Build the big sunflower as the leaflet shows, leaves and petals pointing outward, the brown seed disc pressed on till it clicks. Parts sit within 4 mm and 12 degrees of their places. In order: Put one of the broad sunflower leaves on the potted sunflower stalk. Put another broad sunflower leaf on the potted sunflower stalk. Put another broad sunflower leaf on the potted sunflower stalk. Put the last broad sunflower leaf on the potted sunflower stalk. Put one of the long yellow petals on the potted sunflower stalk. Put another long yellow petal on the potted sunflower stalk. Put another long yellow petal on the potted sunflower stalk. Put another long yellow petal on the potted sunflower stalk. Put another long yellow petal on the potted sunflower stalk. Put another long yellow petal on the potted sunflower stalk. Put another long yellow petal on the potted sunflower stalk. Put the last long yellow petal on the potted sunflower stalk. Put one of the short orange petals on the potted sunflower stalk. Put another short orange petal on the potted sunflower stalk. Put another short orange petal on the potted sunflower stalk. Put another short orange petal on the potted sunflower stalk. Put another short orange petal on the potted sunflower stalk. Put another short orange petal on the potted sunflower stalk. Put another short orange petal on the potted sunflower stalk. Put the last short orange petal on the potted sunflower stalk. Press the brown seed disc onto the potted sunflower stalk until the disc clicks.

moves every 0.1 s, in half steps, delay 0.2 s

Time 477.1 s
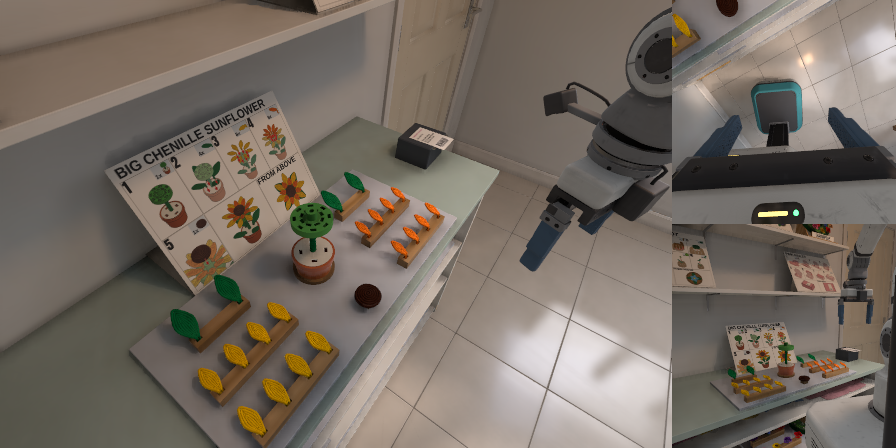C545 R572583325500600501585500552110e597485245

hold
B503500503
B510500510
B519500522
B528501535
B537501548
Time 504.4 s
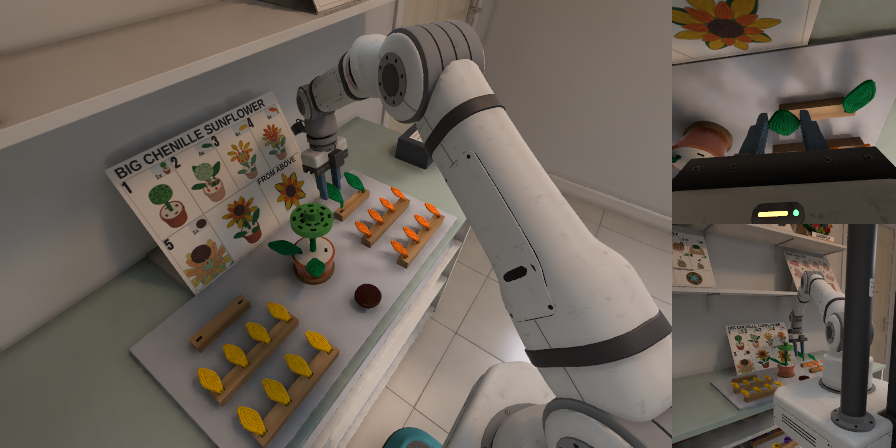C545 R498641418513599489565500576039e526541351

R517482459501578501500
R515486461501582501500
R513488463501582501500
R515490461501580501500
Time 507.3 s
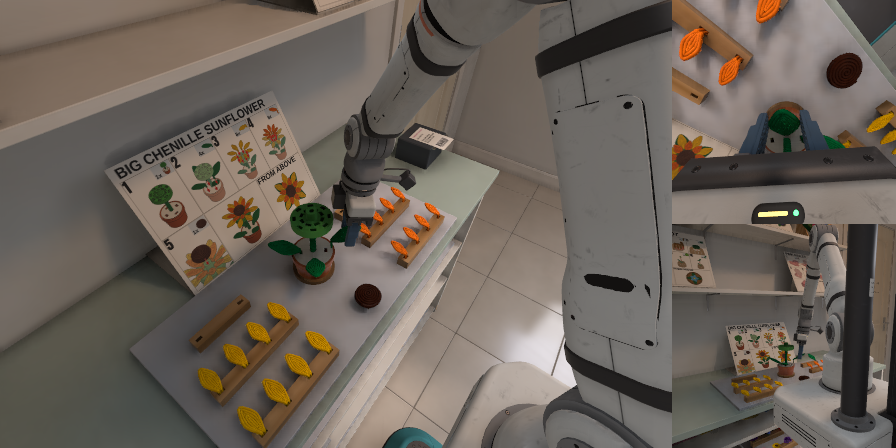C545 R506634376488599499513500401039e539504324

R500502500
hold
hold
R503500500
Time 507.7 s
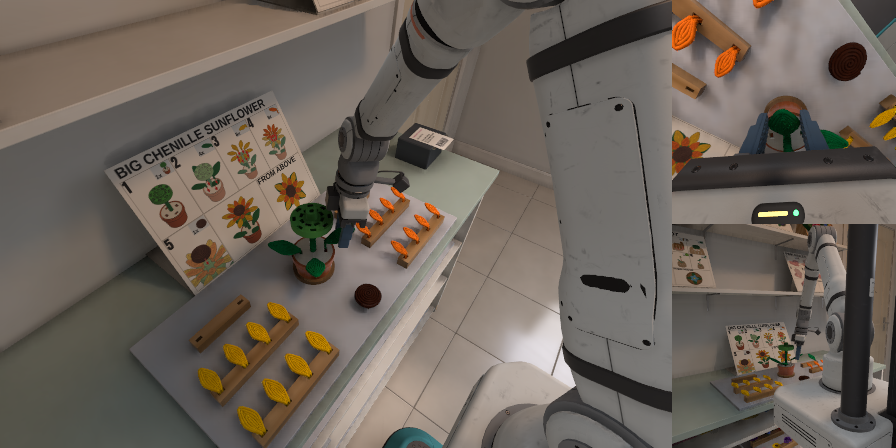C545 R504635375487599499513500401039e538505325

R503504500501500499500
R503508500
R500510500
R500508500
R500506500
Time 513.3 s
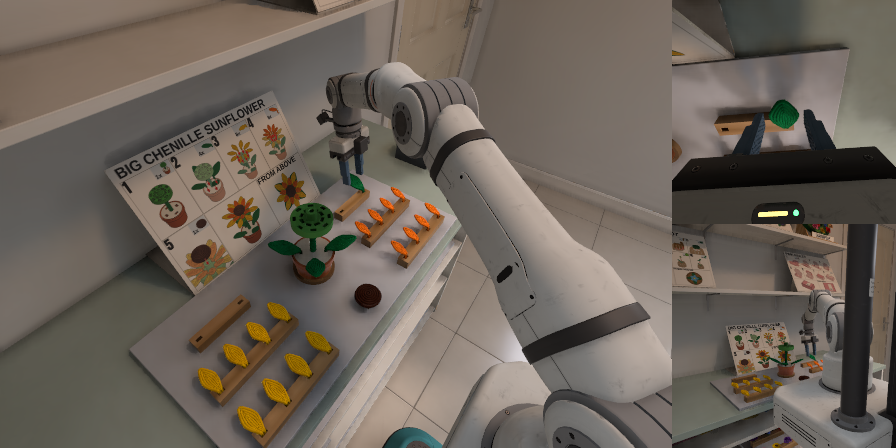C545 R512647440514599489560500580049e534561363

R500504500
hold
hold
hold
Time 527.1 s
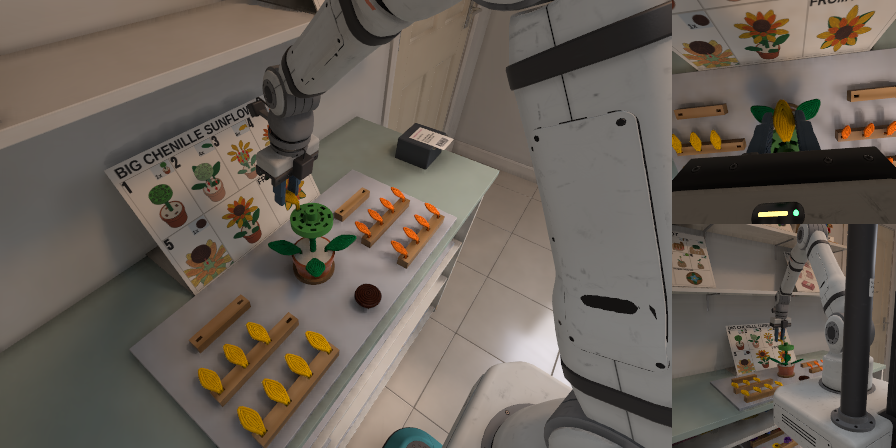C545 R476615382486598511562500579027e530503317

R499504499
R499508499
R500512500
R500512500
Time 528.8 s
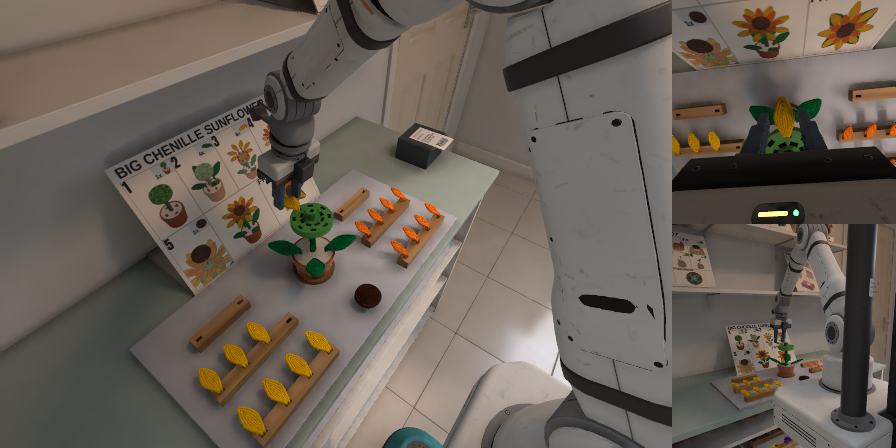C545 R476615382486598511562500579037e530503317

R488496452
R481518427499498499500
R479536406497498497500
R478548396497500494500
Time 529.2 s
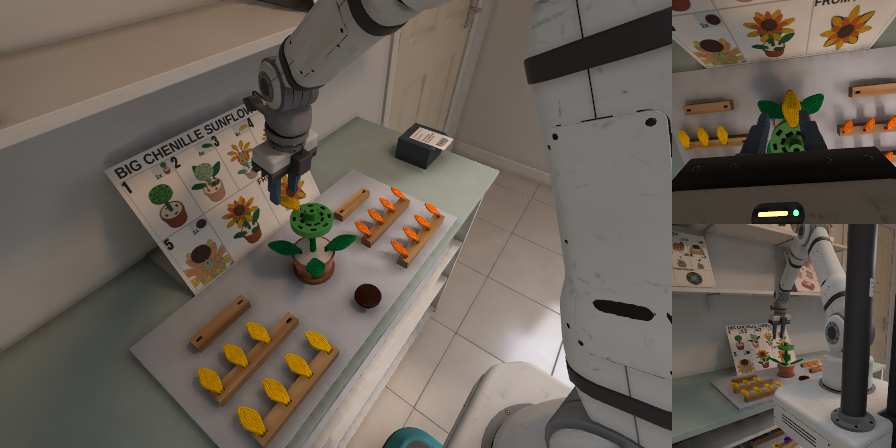C545 R475611377486598511562500579037e532500312

R476556394496500493500
R478564396493498493500
R479570400493498493500
R481574404494498494500
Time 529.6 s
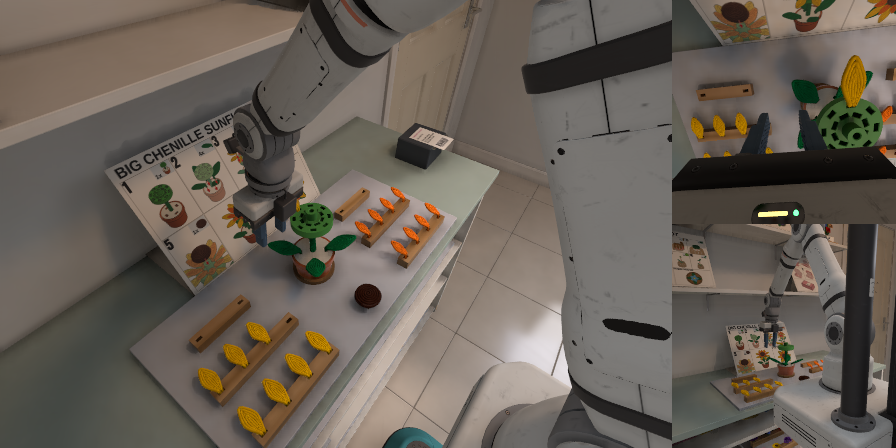C545 R470620357489599509561499579037e527500306

R481578416496500496500
R484578430497500497500
R489570451
R494554472
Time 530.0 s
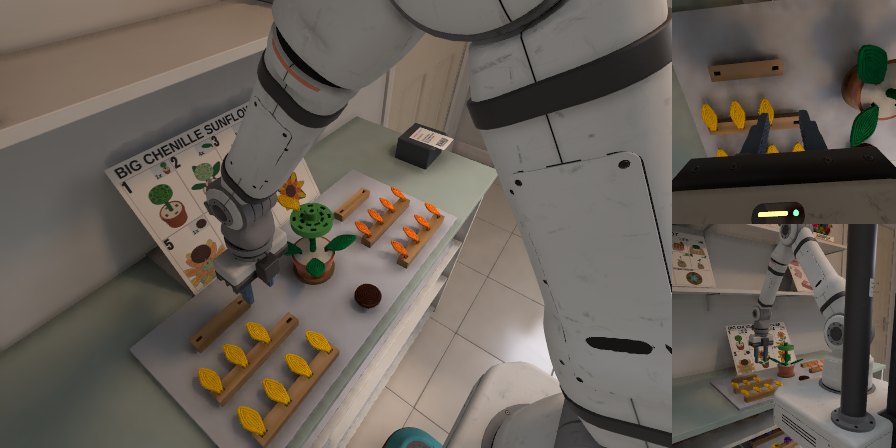C545 R466635338494600505561500580037e517504303

R498536487
R500520494
hold
hold
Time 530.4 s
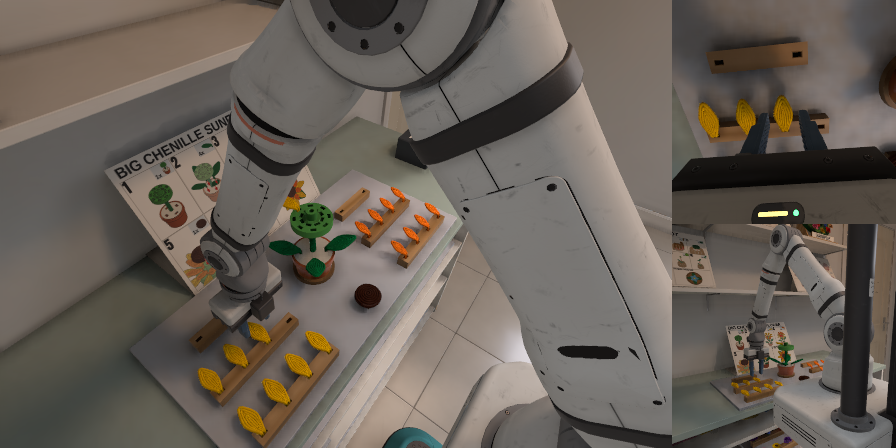C545 R464647330495600504561500580037e509510304

hold
hold
R500514500
R500526500
R500530500
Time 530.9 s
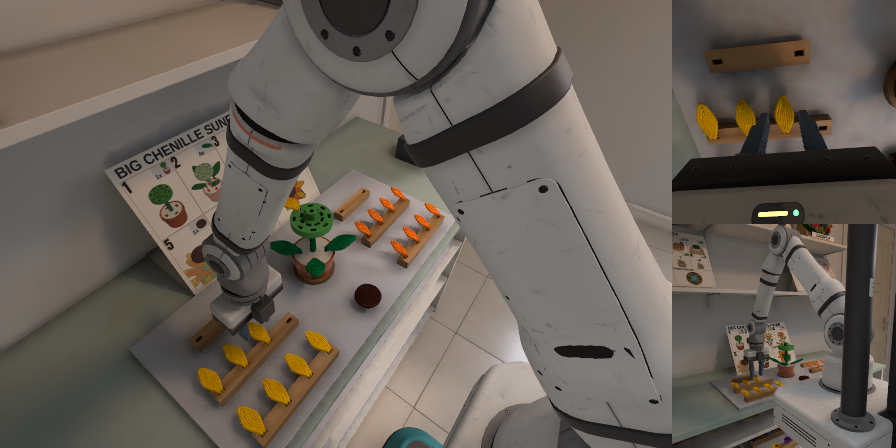C545 R464648330494600504561500580037e508510304

R500522500
hold
hold
hold
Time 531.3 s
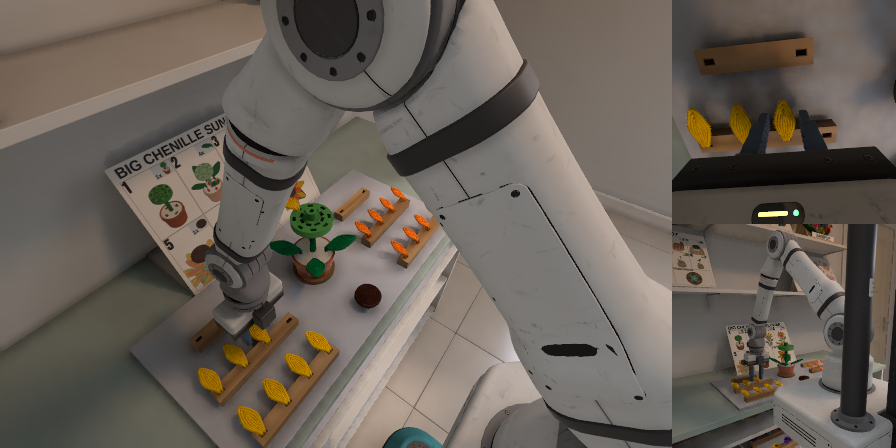C545 R464654330494600504561500580037e505513306

R503500500
R503500500500498500463
R500500500
hold
hold
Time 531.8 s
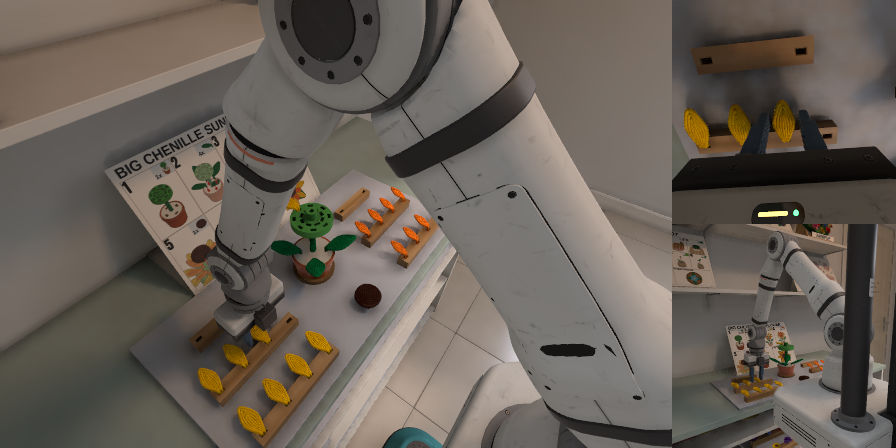C545 R465654330494600504560500580036e505514306

R500498500
R500492500
R500482500
R500468500
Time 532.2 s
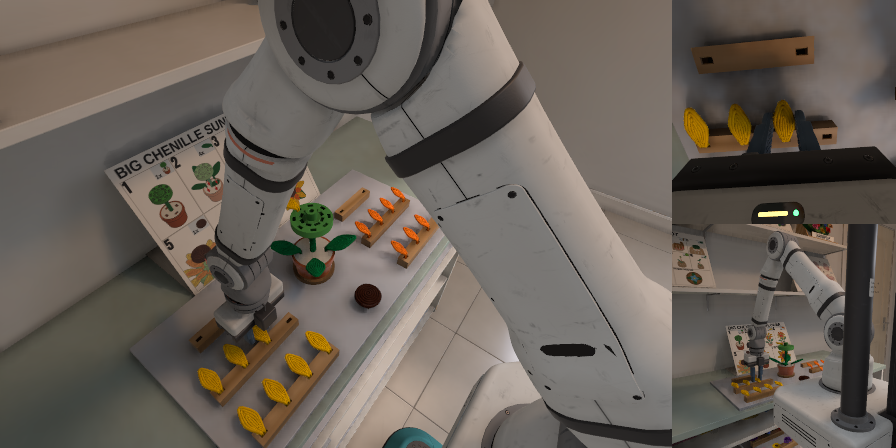C545 R465654330494600504560500580027e505514306

R501460501
R503454514
R506448531500494500500
R511434552501476501500
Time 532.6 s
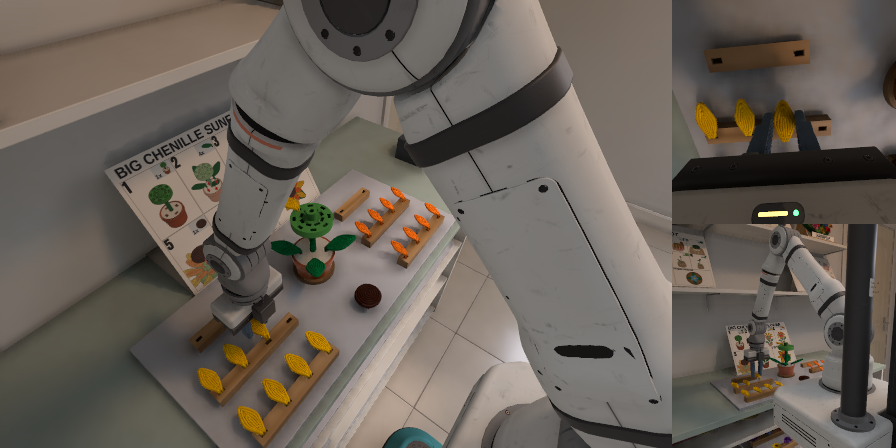C545 R465647330494600504560500580027e508510304

R514424566503456503500
R514420575503442506500
R515422577502436507500
R515424580502434507500
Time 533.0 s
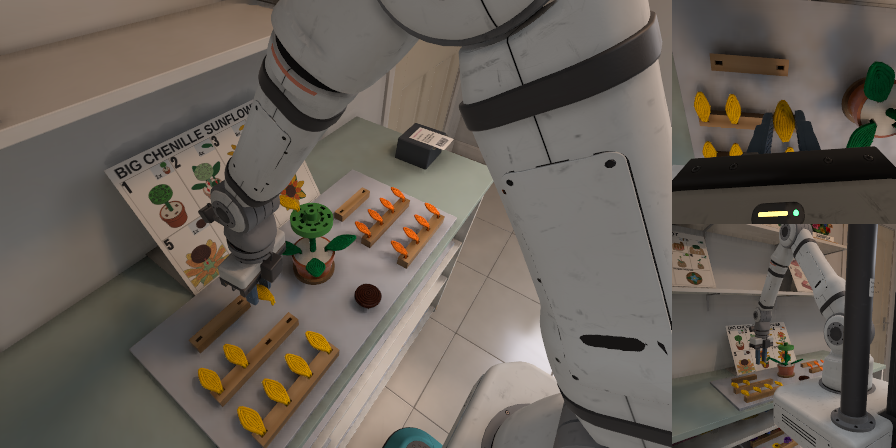C545 R467633342492600504541500591027e518504305

R516426582502436507500
R517432583502450507500
R517444580502466504500
R514468563501482501500
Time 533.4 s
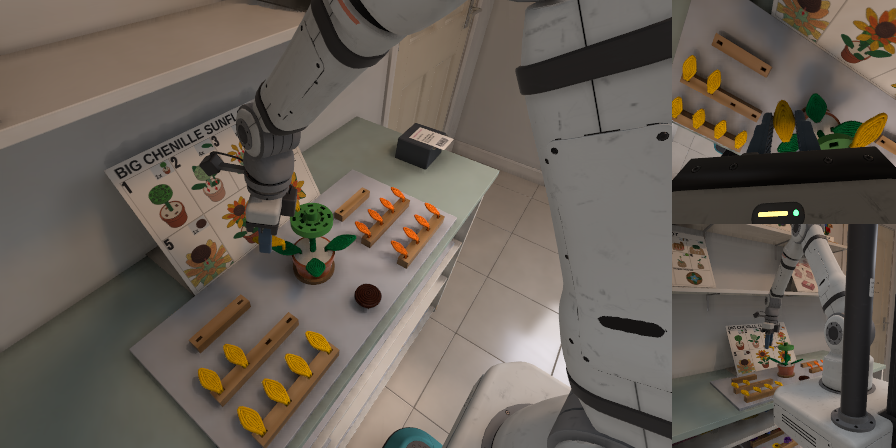C545 R470617358485599500497500600027e528500308

R510492545
R505506524
R503508508500500500500
R500504500
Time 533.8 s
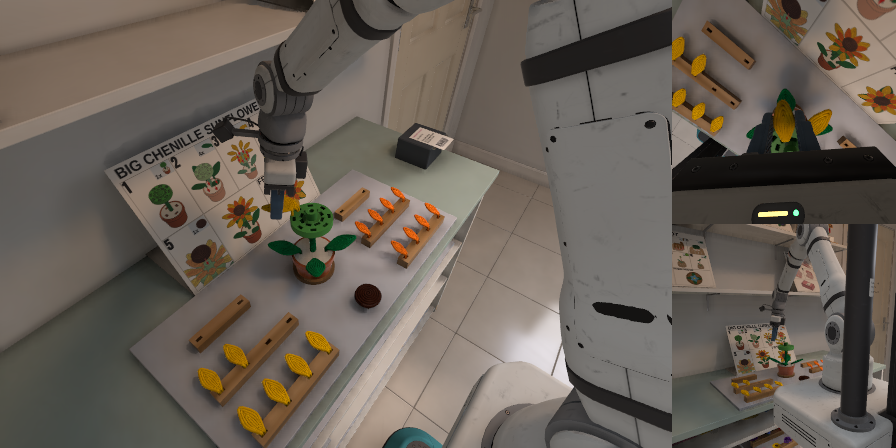C545 R473612370484599499486499599027e531501312

hold
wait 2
R501502499500498500500
R501506499500496500500
R500510497501496499500
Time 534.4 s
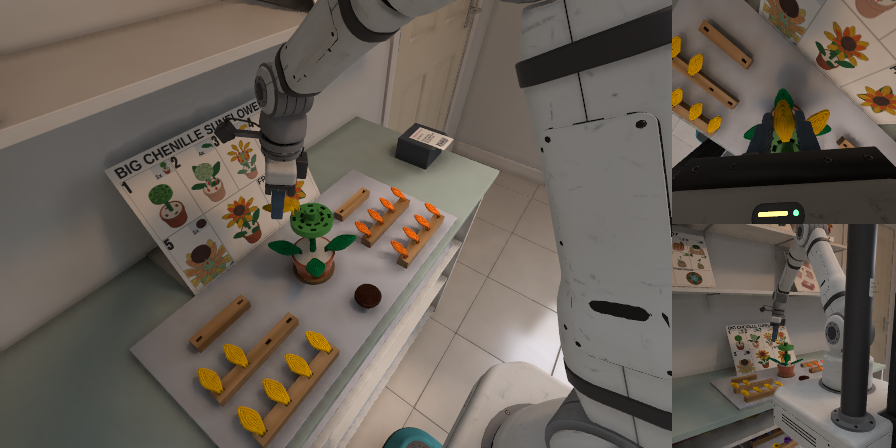C545 R473613371484599499486499599027e530502313

R500512497
R500510497500498500500
R501508501
R502506504
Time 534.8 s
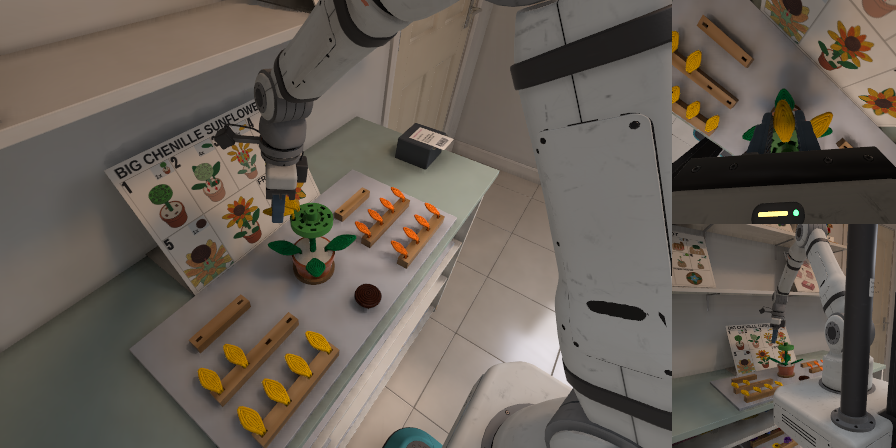C545 R473615370485599499484499599027e530502314

R501504501
R500506497
R500508497
R500510500
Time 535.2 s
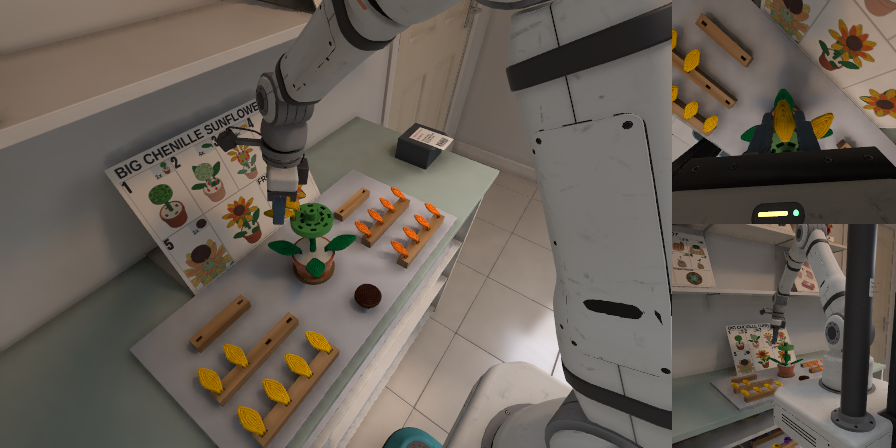C545 R473616370485599498483499599027e529503315

R500510500
R500508500
hold
hold
